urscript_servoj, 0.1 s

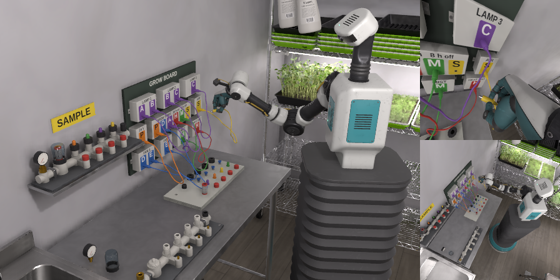R joints 23 38 105 7 -97 66, 498 -490 244, 24 5 -97, 43 -90 6, 0, tips 18 35 106, 19 56 108, 7 45 63, -10 44 56, -22 42 51. Torso joints 430. Base. Camera 401 1496 975, 6 -91 -40, -100 -7 0
servoj([0.4026, 0.6609, 1.8272, 0.1298, -1.6935, 1.1516])
rq_move(255)
set_thumb([0.018, 0.035, 0.106])
set_index([0.019, 0.056, 0.108])
set_middle([0.007, 0.045, 0.063])
set_ring([-0.010, 0.044, 0.056])
set_little([-0.022, 0.042, 0.051])
set_torso([0.430])
set_base([0.000, 0.000, 0.0000])

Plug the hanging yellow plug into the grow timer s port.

servoj([0.4276, 0.5514, 1.8298, -0.0842, -1.7203, 1.3343])
set_thumb([0.020, 0.054, 0.094])
set_index([0.023, 0.038, 0.095])
set_ring([-0.010, 0.044, 0.055])
set_little([-0.021, 0.042, 0.051])
